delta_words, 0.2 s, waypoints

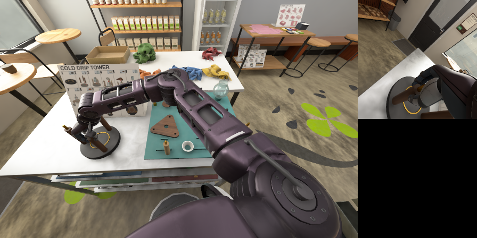R -364 441 243, 0 100 0, -100 0 -7, 17, tips 13 23 105, 20 53 105, 5 53 105, -8 34 53, -18 33 49. Base. Head -28 52. Camera 1397, 0 78 62, 100 0 0

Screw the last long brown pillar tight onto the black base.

R left 1 cw 11 close 15t503536482i497483493m500484492r500500497l501500498 B500500500
